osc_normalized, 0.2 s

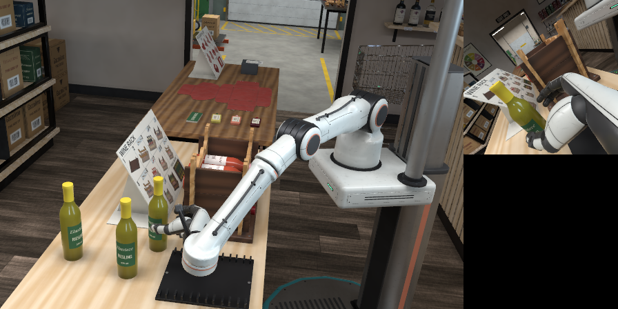R 696 139 114, 60 -71 -37, -77 -64 0, 76, tips 21 18 176, 33 115 178, 9 115 178, -14 57 94, -31 56 84. Base. Camera 796 1380 897, -20 -89 -41, -98 19 6

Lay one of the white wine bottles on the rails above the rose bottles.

[0.067, -0.083, -0.046, 0.000, 0.000, 0.000, -0.10, 0.000, 0.014, 0.000, 0.000, -0.010, 0.000, 0.000, -0.010, 0.000, 0.000, 0.000, 0.000, 0.000, 0.000, 0.000, 0.000, 0.000, 0.000]
